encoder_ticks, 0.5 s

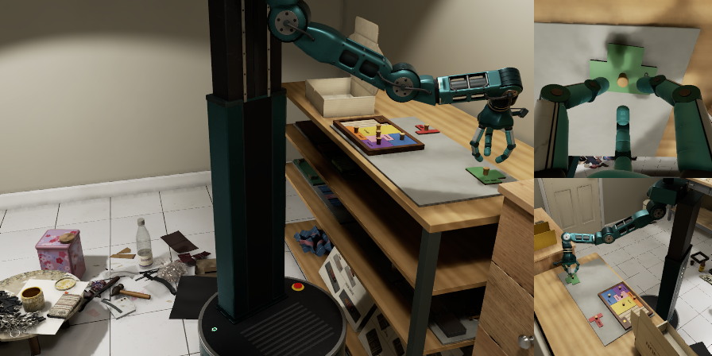R joints -42 57 43 40 -95 98, 463 432 74, 0 0 -100, 62 -78 0, 40, tips 0 -28 152, 24 14 152, -24 14 153. Torso joints 660. Base. Camera 1185 -946 675, -71 56 -42, 62 79 -1
1576,2695,2533,2503,965,3168,40,0,-28,152,24,14,152,-24,14,153,660,0,0,2048

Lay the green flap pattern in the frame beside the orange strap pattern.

1576,2696,2549,2504,952,3179,40,0,-29,152,25,14,152,-25,14,152,639,0,0,2048
